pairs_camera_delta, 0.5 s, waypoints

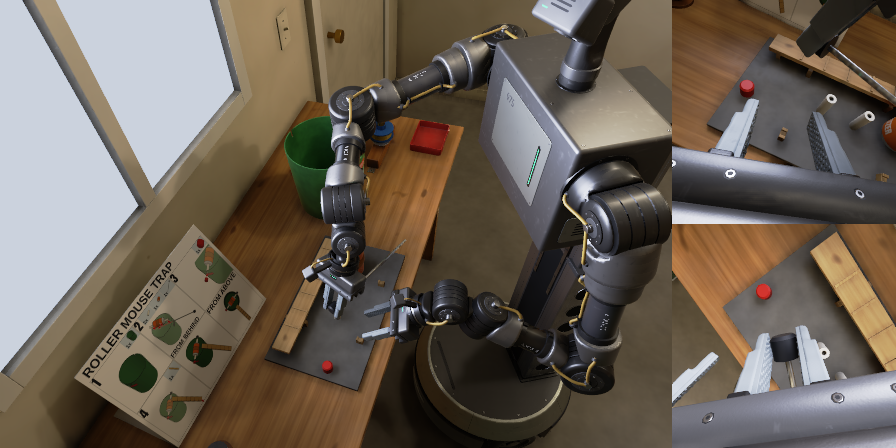R -6 194 1138, -15 82 56, -73 -47 49, 25. L 78 234 1139, -77 34 54, 11 -76 64, 50. Base. Camera 1158, -7 -64 -76

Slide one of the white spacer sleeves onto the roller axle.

R: position x=-59 y=-77 z=+28 rotation rx=-7.0 ry=+24.3 rz=+19.5 grip=-25 | L: position x=-35 y=-25 z=+108 rotation rx=+0.2 ry=+0.1 rz=-0.6 | base forward=+0 left=+0 turn_left=+0.0
